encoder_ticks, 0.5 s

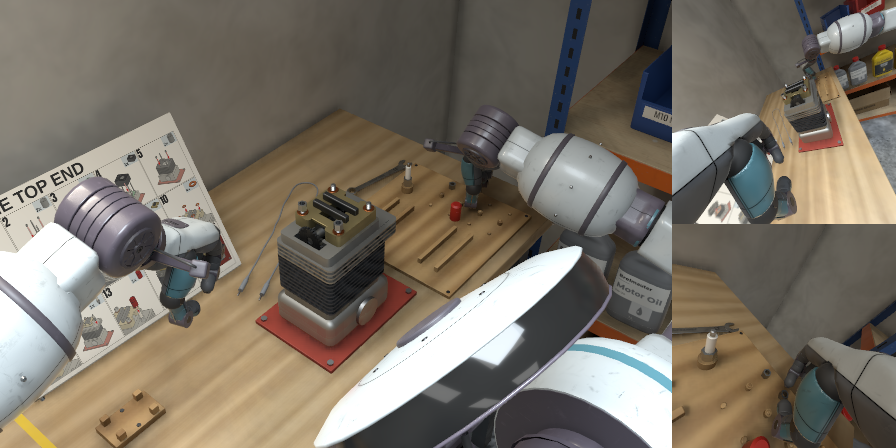R joints 40 74 4 102 41 -89 69, 649 -718 831, 0 -1 -100, 47 -88 1, 11, tips 24 36 133, 26 81 135, 8 54 93. L joints 133 39 -76 119 91 -69 23, 617 -43 1047, 1 0 -100, -49 87 0, 12, tips 24 -35 134, 26 -81 136, 9 -54 93. Torso joints 288. Base. Camera -30 322 1786, 55 -53 -65, -70 -71 -1
2506,2890,2098,3213,2510,1030,2835,11,24,36,133,26,81,135,8,54,93,3565,2492,1188,3400,3079,1259,2305,12,24,-35,134,26,-81,136,9,-54,93,288,0,0,2048

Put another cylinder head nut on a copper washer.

2502,2887,2099,3213,2506,1034,2836,11,24,36,133,26,80,135,9,54,93,3565,2492,1188,3400,3079,1259,2305,12,24,-34,134,26,-81,136,9,-54,93,288,0,0,2048
